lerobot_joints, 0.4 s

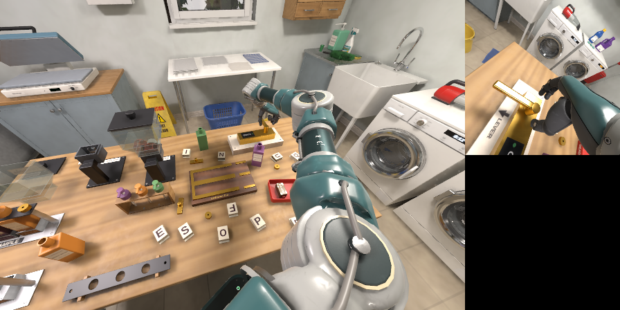R joints 90 60 -107 47 -114 87 -73, 513 -653 142, 0 0 -100, -45 -89 0, 53, tips 15 13 125, 24 81 125, 6 81 125, -10 40 63, -22 40 57. Torso joints 734. Base. Head -41 47. Camera 114 -59 634, 51 -45 -73, -66 -75 0
{"j1.pos": 89.8, "j2.pos": 60.2, "j3.pos": -107.2, "j4.pos": 47.0, "j5.pos": -114.3, "j6.pos": 87.1, "j7.pos": -72.9, "grip.pos": 55, "thumb_x.pos": 15.1, "thumb_y.pos": 13.0, "thumb_z.pos": 124.5, "index_x.pos": 23.9, "index_y.pos": 80.8, "index_z.pos": 125.4, "middle_x.pos": 5.7, "middle_y.pos": 81.0, "middle_z.pos": 125.2, "ring_x.pos": -9.6, "ring_y.pos": 39.8, "ring_z.pos": 62.9, "little_x.pos": -21.7, "little_y.pos": 39.9, "little_z.pos": 57.1, "t1.pos": 733.6, "forward.pos": 0.0, "left.pos": 0.0, "turn_left.pos": 0.0, "pan.pos": -41.3, "tilt.pos": 47.0}

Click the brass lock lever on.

{"j1.pos": 99.8, "j2.pos": 68.0, "j3.pos": -106.2, "j4.pos": 64.1, "j5.pos": -118.0, "j6.pos": 99.1, "j7.pos": -69.5, "grip.pos": 73, "thumb_x.pos": 15.1, "thumb_y.pos": 4.3, "thumb_z.pos": 124.4, "index_x.pos": 23.9, "index_y.pos": 88.2, "index_z.pos": 125.3, "middle_x.pos": 5.7, "middle_y.pos": 89.7, "middle_z.pos": 125.3, "ring_x.pos": -9.6, "ring_y.pos": 39.4, "ring_z.pos": 64.8, "little_x.pos": -21.7, "little_y.pos": 39.9, "little_z.pos": 59.1, "t1.pos": 733.5, "forward.pos": 0.0, "left.pos": 0.1, "turn_left.pos": 0.0, "pan.pos": -41.2, "tilt.pos": 46.9}
